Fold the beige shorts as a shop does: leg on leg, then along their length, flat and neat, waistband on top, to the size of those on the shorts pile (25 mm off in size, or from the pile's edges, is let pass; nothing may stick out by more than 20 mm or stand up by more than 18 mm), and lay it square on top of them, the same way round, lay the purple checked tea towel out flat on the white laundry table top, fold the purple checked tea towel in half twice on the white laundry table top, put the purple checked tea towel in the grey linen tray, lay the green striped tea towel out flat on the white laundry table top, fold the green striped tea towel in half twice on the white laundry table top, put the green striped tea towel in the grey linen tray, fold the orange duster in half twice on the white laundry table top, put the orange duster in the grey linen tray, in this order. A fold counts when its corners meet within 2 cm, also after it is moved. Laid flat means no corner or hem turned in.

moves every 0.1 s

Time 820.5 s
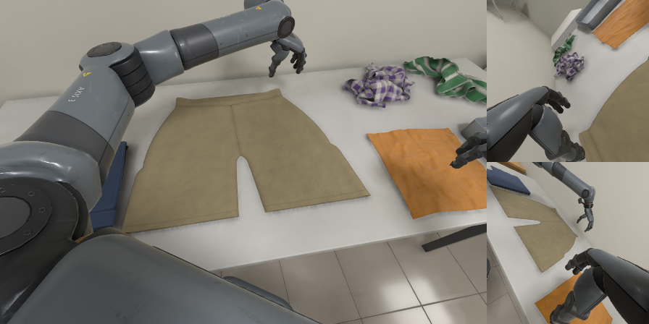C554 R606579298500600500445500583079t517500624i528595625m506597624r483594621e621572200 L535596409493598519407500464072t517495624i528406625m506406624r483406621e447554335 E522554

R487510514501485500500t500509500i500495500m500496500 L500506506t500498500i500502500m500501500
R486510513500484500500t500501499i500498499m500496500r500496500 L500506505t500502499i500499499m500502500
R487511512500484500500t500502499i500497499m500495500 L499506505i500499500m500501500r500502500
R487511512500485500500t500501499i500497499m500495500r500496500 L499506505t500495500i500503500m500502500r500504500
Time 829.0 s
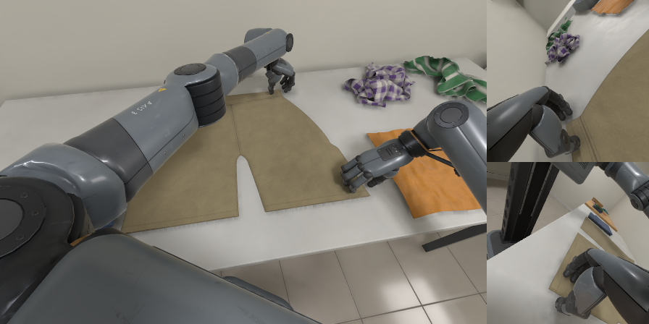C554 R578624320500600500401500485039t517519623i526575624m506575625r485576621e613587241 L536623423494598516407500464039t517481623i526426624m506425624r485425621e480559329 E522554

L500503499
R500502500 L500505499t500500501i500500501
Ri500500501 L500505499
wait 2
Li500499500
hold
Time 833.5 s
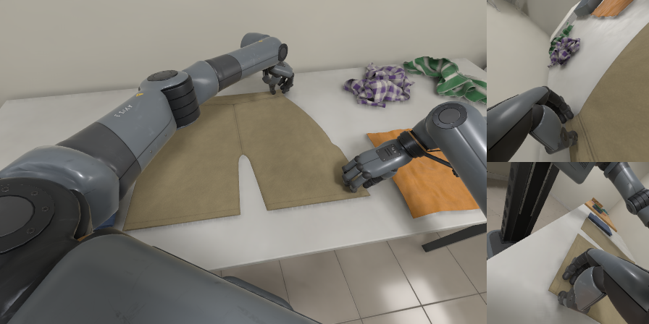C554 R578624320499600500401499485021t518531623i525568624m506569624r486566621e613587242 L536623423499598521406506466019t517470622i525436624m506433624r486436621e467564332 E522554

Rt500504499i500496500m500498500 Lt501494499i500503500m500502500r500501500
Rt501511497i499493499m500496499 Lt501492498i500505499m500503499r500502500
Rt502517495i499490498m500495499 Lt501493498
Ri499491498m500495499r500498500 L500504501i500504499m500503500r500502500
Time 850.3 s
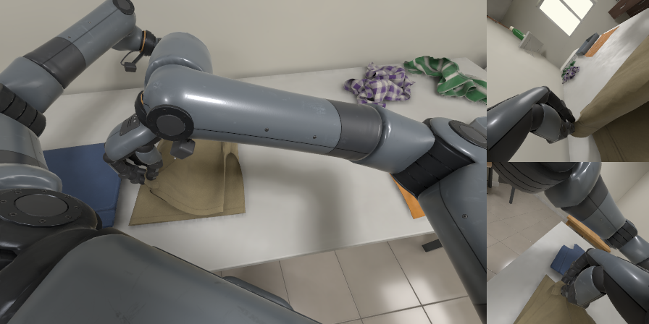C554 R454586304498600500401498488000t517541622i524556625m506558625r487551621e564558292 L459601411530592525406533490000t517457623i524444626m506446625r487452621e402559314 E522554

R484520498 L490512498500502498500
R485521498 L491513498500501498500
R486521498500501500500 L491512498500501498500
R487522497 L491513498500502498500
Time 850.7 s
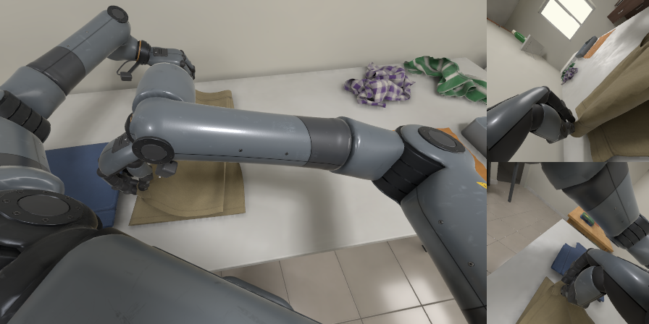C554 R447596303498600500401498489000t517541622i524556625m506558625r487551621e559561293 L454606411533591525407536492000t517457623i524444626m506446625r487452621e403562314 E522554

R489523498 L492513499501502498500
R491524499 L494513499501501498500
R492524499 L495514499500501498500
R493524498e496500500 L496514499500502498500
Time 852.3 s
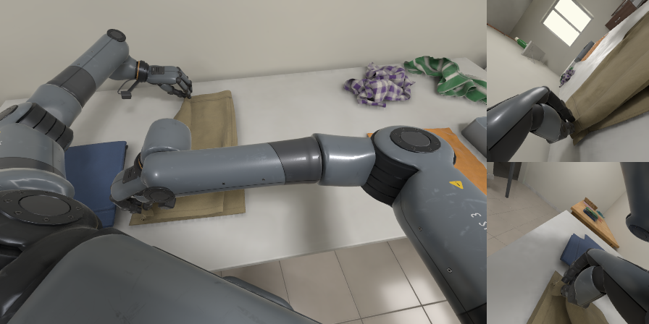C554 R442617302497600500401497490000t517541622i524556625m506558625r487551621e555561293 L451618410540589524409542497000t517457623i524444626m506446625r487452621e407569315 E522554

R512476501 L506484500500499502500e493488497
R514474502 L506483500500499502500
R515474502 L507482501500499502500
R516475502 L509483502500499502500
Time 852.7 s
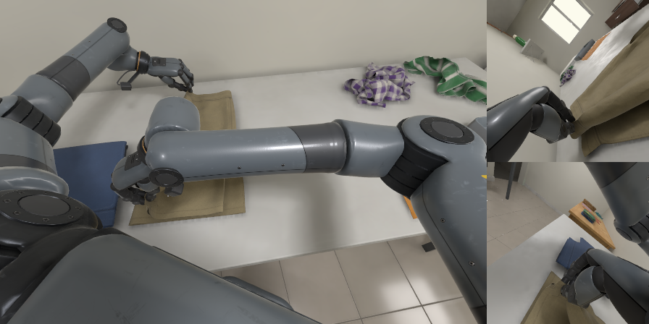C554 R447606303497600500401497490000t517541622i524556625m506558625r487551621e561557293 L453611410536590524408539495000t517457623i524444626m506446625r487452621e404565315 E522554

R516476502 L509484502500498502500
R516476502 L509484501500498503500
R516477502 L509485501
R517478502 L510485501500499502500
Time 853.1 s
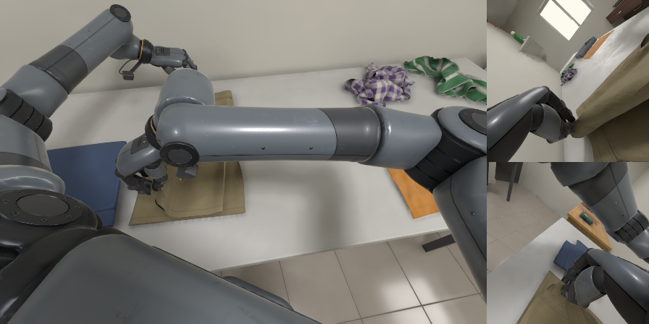C554 R454595304497600500401497490000t517541622i524556625m506558625r487551621e568553293 L457605411533591525407535493000t517458623i524444626m506446625r487452621e403562315 E522554

R518479503 L511486501500499502500
R519479503 L512486501500499502500
R520478502500500499500 L512485502500498502500
R520478502 L513485502500498502500
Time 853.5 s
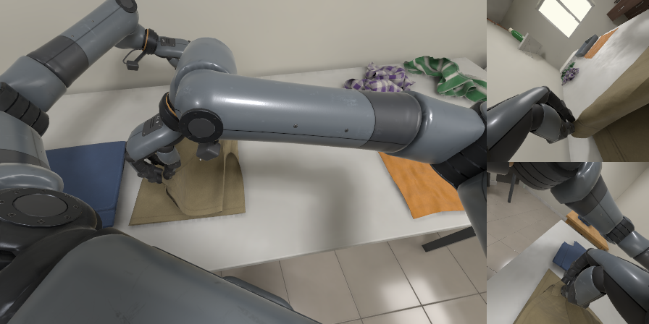C554 R463586305497600500401497490000t517541622i524556625m506558625r487551621e575550291 L462598412529592525406532491000t517458623i524444626m506446625r487452621e404559315 E522554

R520479502e516490495 L514486501e502497501
R522480503 L515487502500499501500e504494505
R523481502 L516488502500499502500e504491505
R523483502 L516488502500499502500
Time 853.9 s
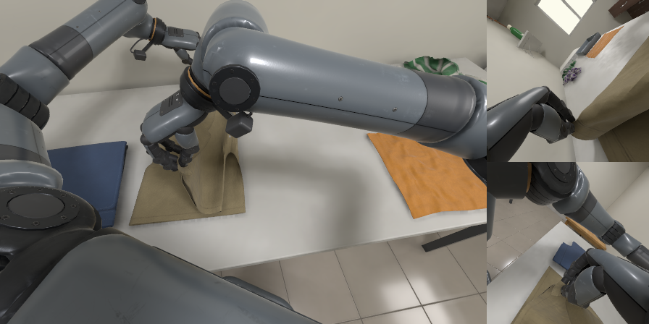C554 R472577307497600500401497490000t517541622i524556625m506558625r487551621e582547288 L468593412526593525405530490000t517458623i524444626m506446625r487452621e405556317 E522554

R523484503 L516488502500499502500
R524486503 L516490502499498501500
R525487503 L516491503500498501500
R525489502 L516493502500499502500
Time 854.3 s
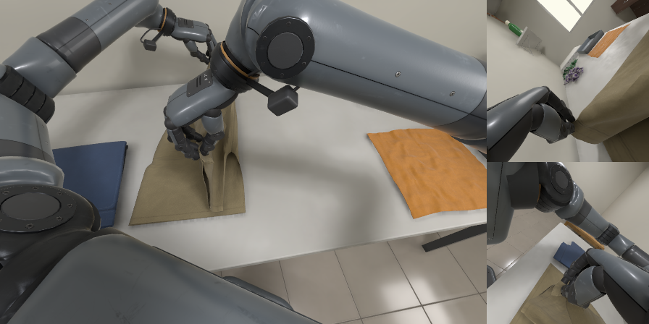C554 R483570308497600500401497490000t517541622i524556625m506558625r487551621e590546285 L475588413524594525405527487000t517458623i524444626m506446625r487452621e408555319 E522554

R526491502 L516493502500498501500
R527491503 L516493502500498501500
R526492503 L516494502
R525494503e515498489 L515494502500499501500
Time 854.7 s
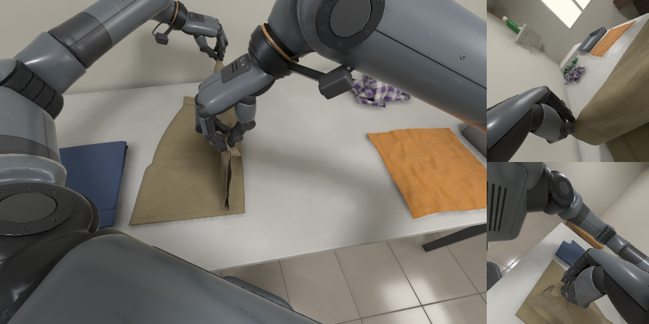C554 R495567309497600500401497490000t517541622i524556625m506558625r487551621e597547280 L482585414521594525404526485000t517458623i524444626m506446625r487452621e411554322 E522554

R522495502 L513497502500498501500
R517497501 L510498501
R511499501 L506498501
R505499501
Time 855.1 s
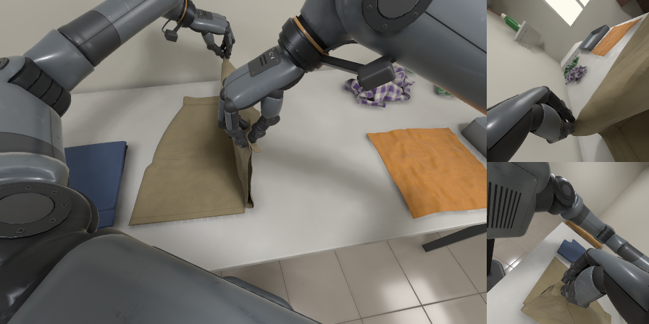C554 R502565310497600500401497490000t517541622i524556625m506558625r487551621e602547276 L487585415520595525404525484000t517458623i524444626m506446625r487452621e413554323 E522554

L500499500500500501500
hold
L500500500500500500500
hold
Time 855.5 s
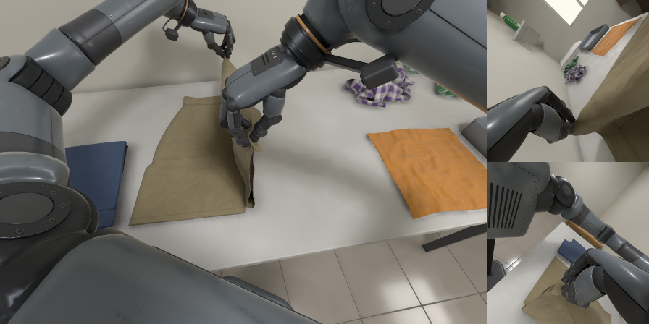C554 R503565310498600500401498490000t517541622i524556625m506558625r487551621e602547276 L487584415519595525404524484000t517458623i524444626m506446625r487452621e413554323 E522554

hold
hold
L500499499
hold
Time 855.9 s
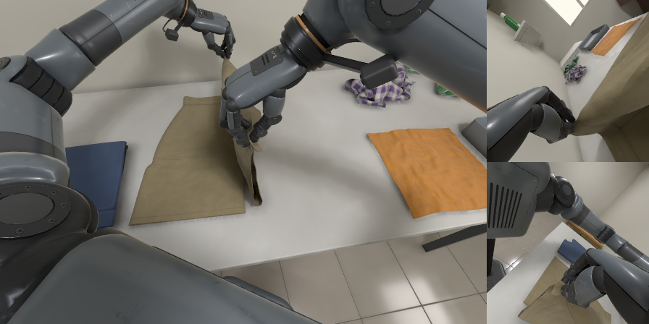C554 R503565310498600500401498490000t517541622i524556625m506558625r487551621e602547276 L487584415520595525404524484000t517458623i524444626m506446625r487452621e413554323 E522554

hold
hold
hold
hold
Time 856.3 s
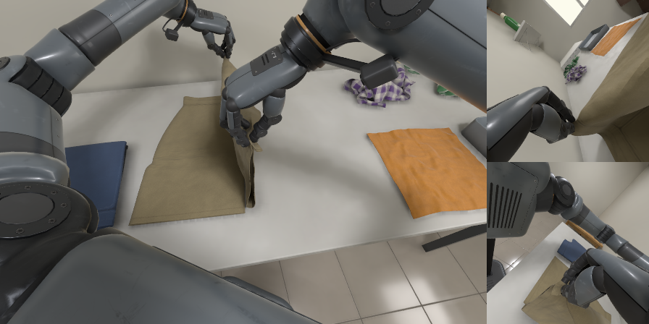C554 R503565310498600500401498490000t517541622i524556625m506558625r487551621e602547276 L487584415520595525404524484000t517458623i524444626m506446625r487452621e413554323 E522554

hold
hold
hold
hold
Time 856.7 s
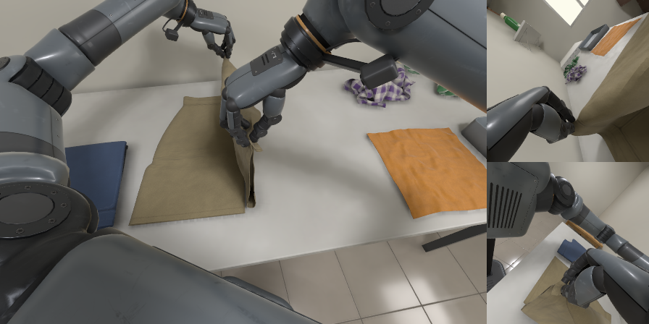C554 R503565310498600500401498490000t517541622i524556625m506558625r487551621e602547276 L487584415520595525404524484000t517458623i524444626m506446625r487452621e413554323 E522554

hold
R497501499 L498501500
R492504498 L496503499
R486507498 L493505499
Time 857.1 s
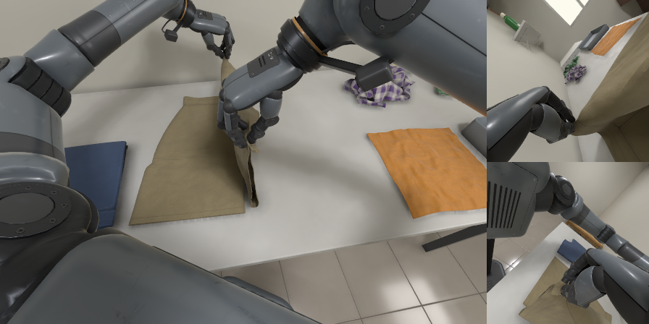C554 R501566310498600500401498490000t517541622i524556625m506558625r487551621e601547277 L486585415520595525404524484000t517458623i524444626m506446625r487452621e413554323 E522554

R483508498 L490506499
R483509498 L488506498500500499500
R483511497 L487507498500501498500
R483511497 L487507498500502498500
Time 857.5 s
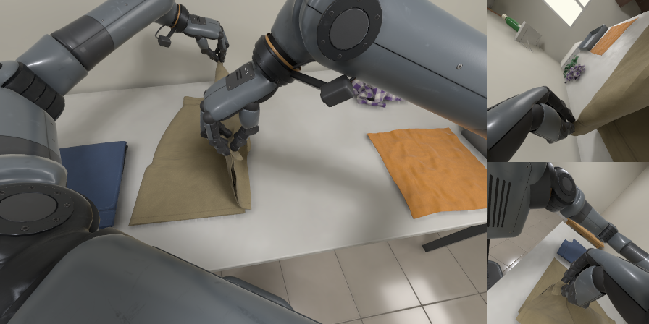C554 R495570309498600500401498490000t517541622i524556625m506558625r487551621e597548280 L482587414521594525405525484000t517458623i524444626m506446625r487452621e410555321 E522554

R483512498 L486507498500502498500
R484512498 L486508498500502498500
R484512498 L486508498500502498500e494499495
R484512497 L487508497e494500495
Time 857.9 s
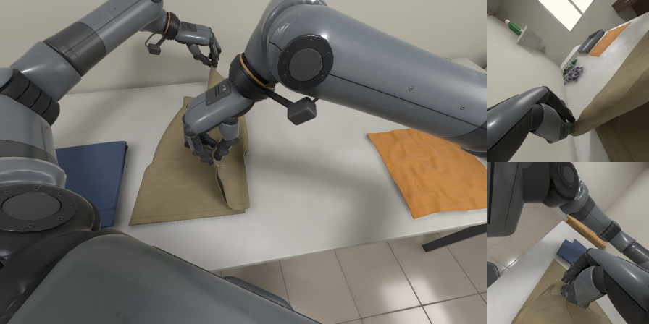C554 R486576308498600500401498490000t517541622i524556625m506558625r487551621e593549283 L475592413525594525405529487000t517457623i524444626m506446625r487452621e408556319 E522554

R484512497 L487507498501501498500e495503496
R483511497 L488508498
R483511498 L488508498500501498500
R484512498 L489508498500502498500
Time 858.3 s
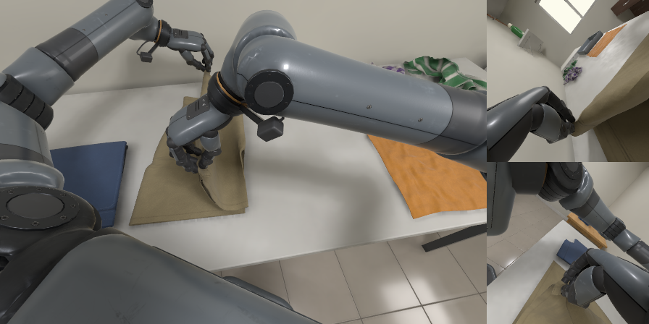C554 R479581307498600500401498490000t517541622i524556625m506558625r487551621e588551286 L470595413528593525406531488000t517457623i524444626m506446625r487452621e405557317 E522554

R484511498 L489508498500501498500
R486510498 L491507498500501498500
R488509498 L492506499501501498500
R491507498e493499503 L494505499
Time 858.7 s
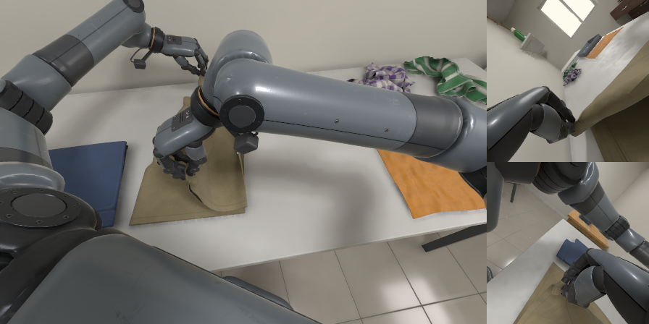C554 R472586306498600500401498490000t517541622i524556625m506558625r487551621e583552288 L466599412531592525407534490000t517457623i524444626m506446625r487452621e404559316 E522554

R494504499 L496503499500500499500
R497502499
hold
L500500500
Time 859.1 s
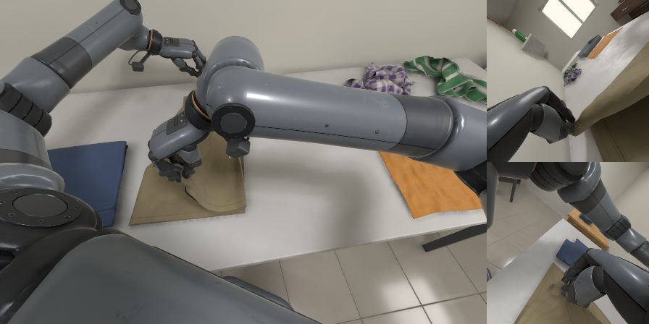C554 R471587306498600500401498490000t517541622i524556625m506558625r487551621e582552289 L465599412532591525407535490000t517457623i524444626m506446625r487452621e404560315 E522554

hold
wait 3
R499500500
R497502500 L498502500500501500500
R493505499 L496505499
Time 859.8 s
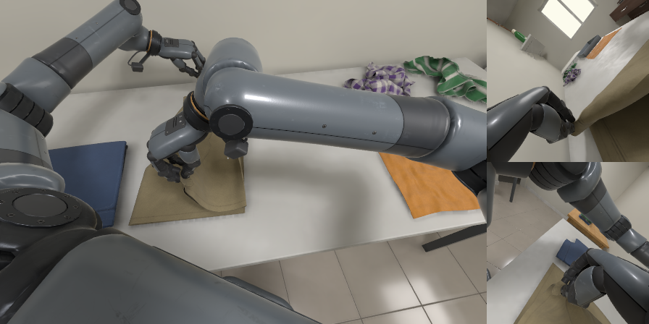C554 R470588306498600500401498490000t517541622i524556625m506558625r487551621e581552289 L464600412532591525407535491000t517457623i524444626m506446625r487452621e404560316 E522554

R488509498 L493507499500501499500
R486513498 L490509499500501498500
R485514498 L489510499500501498500
R486514498 L490510499501502499500
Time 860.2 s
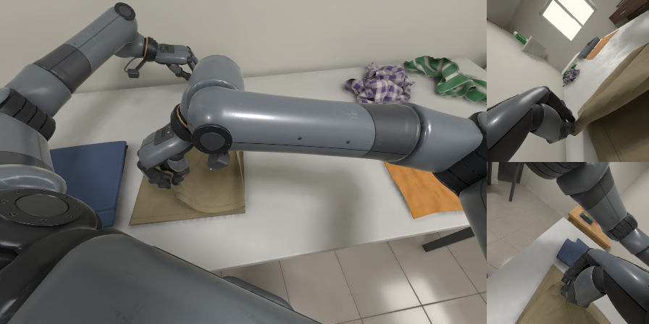C554 R464593305498600500401498490000t517541622i524556625m506558625r487551621e576553290 L460604412535590525408538493000t517457623i524444626m506446625r487452621e404562315 E522554

R486514497 L491510498501502499500
R487514498 L492510498500501499500
R487515498 L492511499500501499500
R487516498 L492511499500502498500
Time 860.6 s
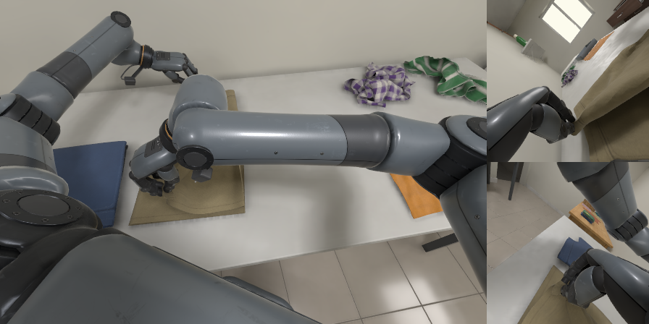C554 R458600304498600500401498490000t517541622i524556625m506558625r487551621e571556292 L456609411537590525408539495000t517457623i524444626m506446625r487452621e405565315 E522554

R488516498 L492511498
R489516498 L493512498500501498500
R489516498 L493511499500501498500
R489517499 L493511499500501498500
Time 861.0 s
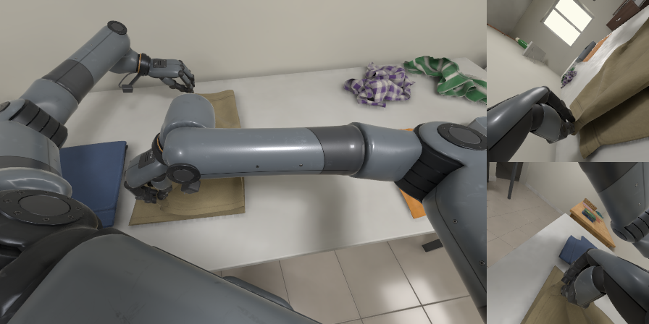C554 R452607304498600500401498490000t517541622i524556625m506558625r487551621e566559292 L453614411540588524409542497000t517457623i524444626m506446625r487452621e406568315 E522554

R490517498 L493512499501501498500
R491517498 L493513499501501498500
R492515499 L494511498500501498500
R493514499 L496509498e503501503
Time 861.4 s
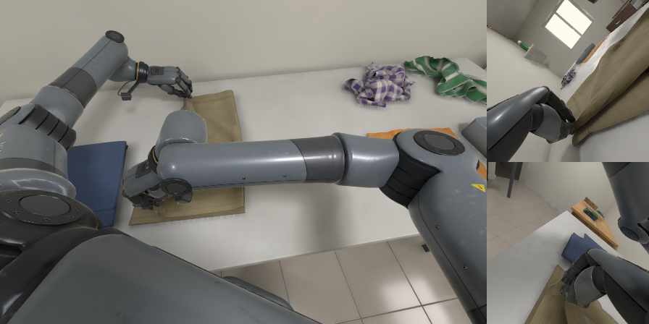C554 R448615303498600500401498490000t517541622i524556625m506558625r487551621e562562292 L451619410544587524411545498000t517457623i524444626m506446625r487452621e408571316 E522554

R495511499 L497507499
R497508499 L498505500500500499500
hold
hold
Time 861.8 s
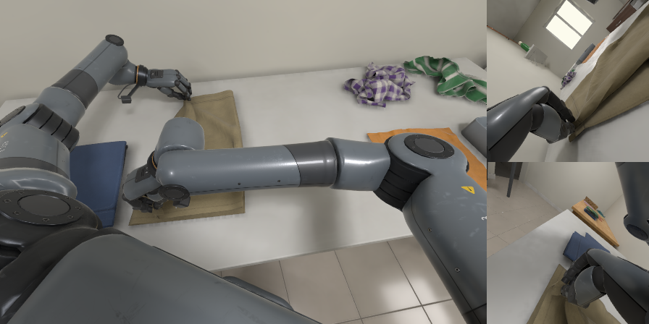C554 R447618303498600500401498490000t517541622i524556625m506558625r487551621e560564292 L450621410544586524411546499000t517458623i524444626m506446625r487452621e409571316 E522554

R500500500
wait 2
Lt501493497i499508497m500503498r500498500
Lt501500500i500503499m500500499r499494500
Lt500504501i500500499m500498499r499493500
Lt500505501r499493500
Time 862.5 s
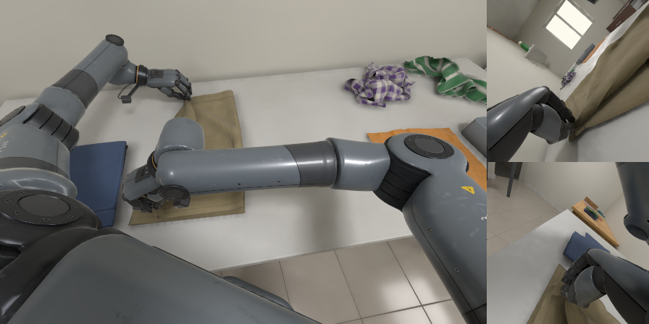C554 R447618303498600500401498490000t517541622i524556625m506558625r487551621e560564292 L450621410544586524411546499000t517459623i524444625m506445625r487448621e409571316 E522554

Lt500504501
Lt500505500i500498499m500498500r500497500
Li500498500m500498500r500497500
L499499500
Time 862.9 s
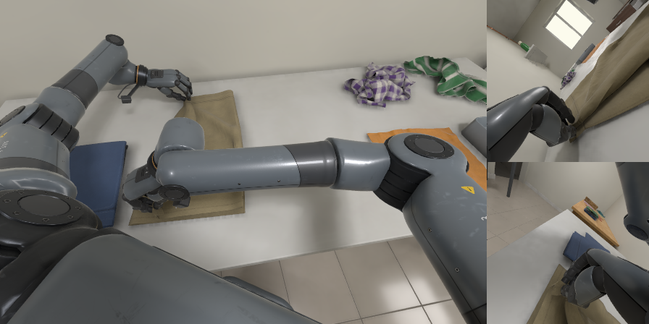C554 R447618303498600500401498490000t517541622i524556625m506558625r487551621e560564292 L450621410544586524411546499005t516465624i524443624m506443624r487443621e409571316 E522554

Lt501500500
Lt500502500i500498500m500497500r500498500
Li500498500r500498500
Li500497500m500497500r500497500
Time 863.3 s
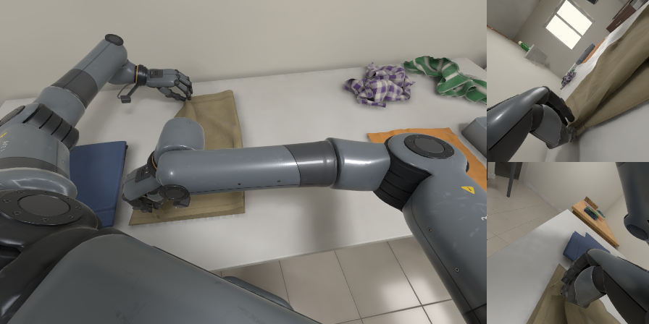C554 R447618303498600500401498490000t517541622i524556625m506558625r487551621e560564292 L450621410544586524411546499010t517467624i525440625m506440624r486440621e409571316 E522554

L499499499t500503500i500497500m500497500r500497500
L499498499i500497500r500497500
L499498500t500504500i500496500m500496500r500497500
L498498500m500498500
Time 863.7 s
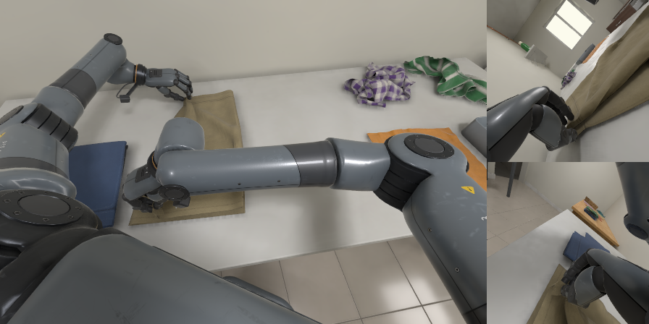C554 R447618303498600500401498490000t517541622i524556625m506558625r487551621e560564292 L449620410544586524411546498017t517470624i525436625m506436624r486436621e409571316 E522554

L496496499t500504500i500496500m500496500r500496500
L493495498i500498500r500497500
L490493498t500504500i500496500m500496500r500495500
L488491498t500502500i500498500r500498500
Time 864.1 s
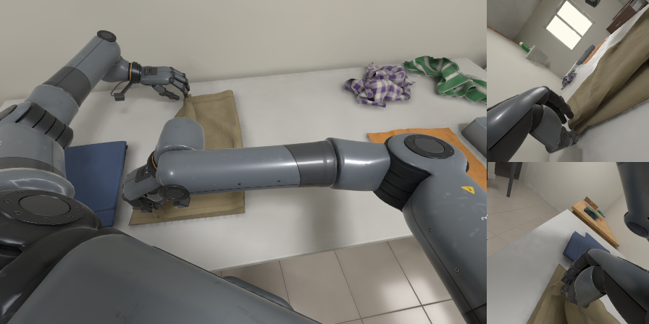C554 R447618303498600500401498490000t517541622i524556625m506558625r487551621e560564292 L445618409544586524411546499025t516474624i525433625m506433624r486432621e407570316 E522554

L488489497t500504500i500496500m500496500r500496500
L488487496t500502500i500498500m500498500r500498500
L488483495t500504500i500497500m500497500r500497500
L488479494
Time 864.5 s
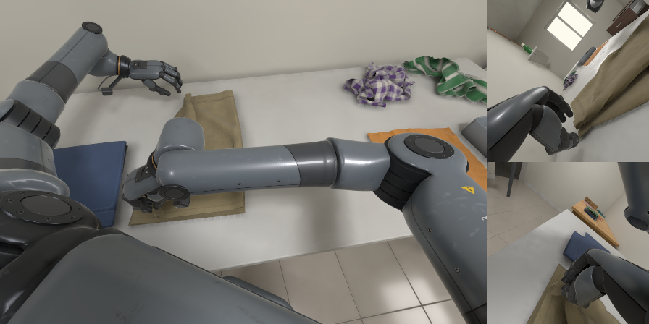C554 R447618303498600500401498490000t517541622i524556625m506558625r487551621e560564292 L440611408544586524411546499031t516477624i526430625m506429624r485429621e404567313 E522554

L488479494t500503500i500497500m500497500r500498500
L490480494r500498500
L493484495
L494489496e495492498
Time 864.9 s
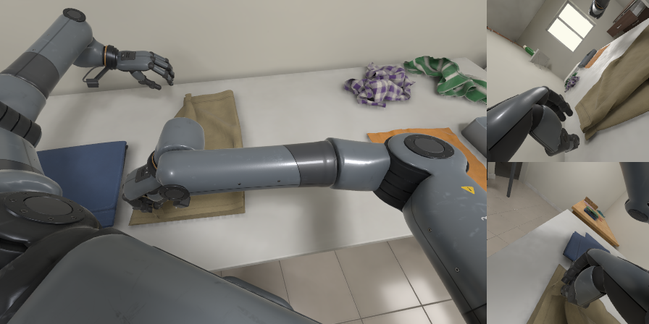C554 R447618303498600500401498490000t517541622i524556625m506558625r487551621e560564292 L436603405544586524411546498035t516479624i526427625m506427624r485427621e400563311 E522554

L497494498e497492498
Le499496499
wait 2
Rt503521491i499486494m500491496
Rt501511496i499491496m500494497r500502500
Rt500498500i500500499m500499499r499507500
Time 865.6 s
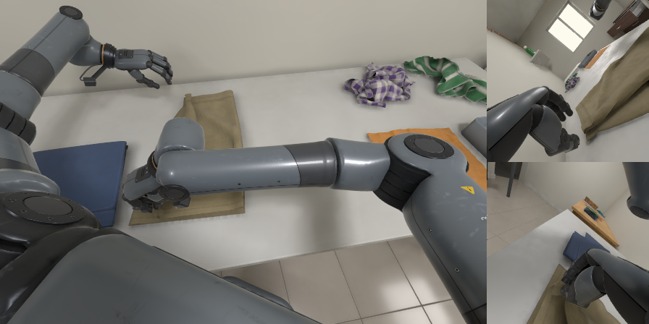C554 R447618303498600500401498490000t517541622i524556625m506558625r487551621e560564292 L435603405544586524411546499036t516479624i526427625m506427624r485427621e399561310 E522554

Rt500494501i500502500m500500499r499507500
R499499499t500490502i500505500m500503499r499508500
R498499499t499491502i500505501
Rt499492501i501505500m500505500r500505500
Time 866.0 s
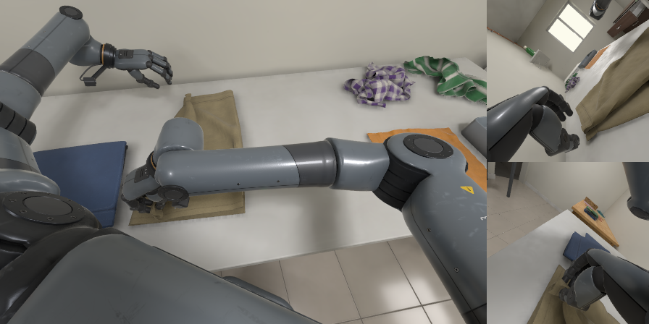C554 R447618303498600500401498490011t517533624i525560625m506560624r486560621e560564292 L435603405544586524411546499036t516479624i526427625m506427624r485427621e399561310 E522554

R499499500t500497500
R498499500t500497500i500504500m500504501r500505500
R498499499
R497498499t500497500i500504500m500504500r500505500
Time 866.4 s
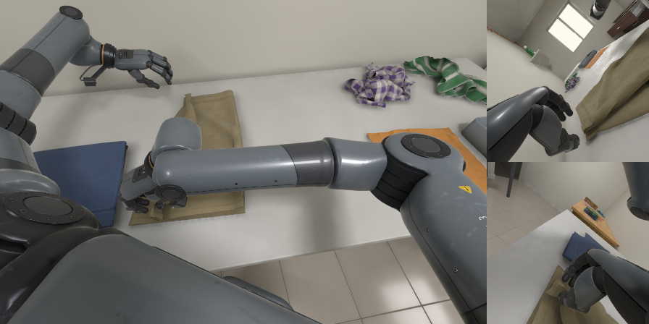C554 R446617303498600500401498490019t517529624i525565625m506565625r486565621e559564292 L435603405544586524411546499036t516479624i526427625m506427624r485427621e399561310 E522554

R495497499t500497500
R494494499t500496500i500504500m500504500r500504500
R493491498m500503500e494493502
R493488499t500496500i500504500m500504500r500504500
